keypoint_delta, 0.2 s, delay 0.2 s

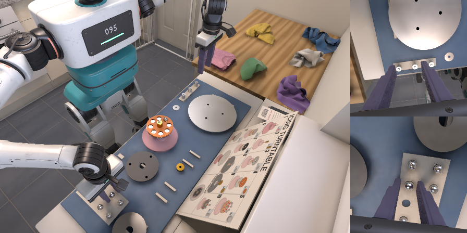R -185 714 230, 0 100 0, -61 0 -79, 32. L 148 560 721, 0 100 0, -61 0 -80, 50. Base. Camera 746, 3 78 62, 100 -4 0

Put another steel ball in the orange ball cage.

R500501501489500485510499512 L500500500
